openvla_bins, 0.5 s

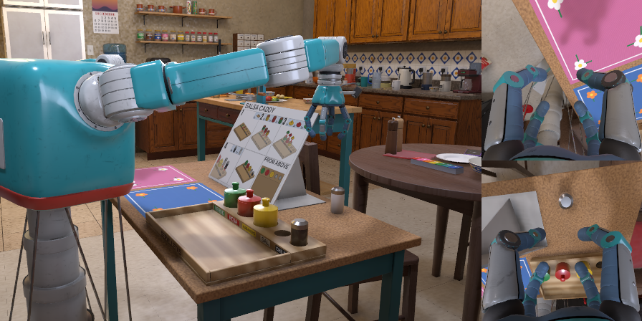R 226 -70 1183, -1 97 22, -39 20 -90, 57, tips 0 -35 123, 35 0 123, 0 35 123, -36 0 124. L -420 -96 1483, -1 98 21, 66 -15 74, 54, tips 0 34 123, 34 0 123, 0 -34 123, -34 0 123. Base. Camera 1183, 1 -98 -21

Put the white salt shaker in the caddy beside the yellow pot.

159 193 146 128 109 123 116 128 128 128 128 128 128 128 128 128 128 128 128 128 128 128 128 128 128 109 128 128 128 128 128 128 128 128 128 128 128 128 128 128 128
